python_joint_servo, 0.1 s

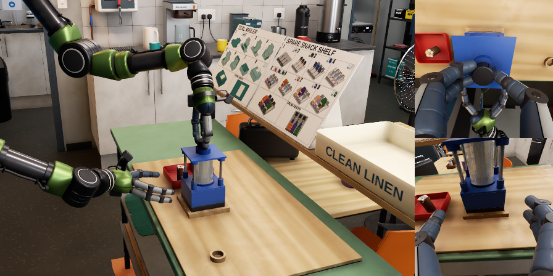R joints 4 -28 88 103 -46 -20, 426 -159 100, 96 0 -28, 0 -100 0, 119, tips 0 -69 146, 12 67 147, -12 68 147. L joints -33 30 70 34 -81 119, 550 -159 214, 1 1 -100, -8 -100 -1, 22, tips 0 20 145, 12 -19 146, -12 -19 145. Torso joints 825. Base. Camera 167 -1205 644, 33 88 -35, 94 -35 1
right.servo_j([0.070, -0.495, 1.535, 1.799, -0.796, -0.347])
right.gripper.move(0.119)
right.move_thumb(0.000, -0.069, 0.146)
right.move_index(0.012, 0.067, 0.147)
right.move_middle(-0.012, 0.068, 0.147)
left.servo_j([-0.582, 0.528, 1.230, 0.594, -1.408, 2.079])
left.gripper.move(0.022)
left.move_thumb(0.000, 0.020, 0.145)
left.move_index(0.012, -0.019, 0.146)
left.move_middle(-0.012, -0.019, 0.145)
torso.move(0.825)
base.move(0.000, 0.000, 0.000)

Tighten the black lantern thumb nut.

right.move_thumb(0.000, -0.068, 0.146)
right.move_index(0.012, 0.068, 0.147)
right.move_middle(-0.012, 0.067, 0.147)
left.servo_j([-0.563, 0.654, 1.017, 0.702, -1.687, 1.584])
left.gripper.move(0.007)
left.move_thumb(0.000, 0.007, 0.140)
left.move_index(0.012, -0.009, 0.142)
left.move_middle(-0.012, -0.010, 0.143)
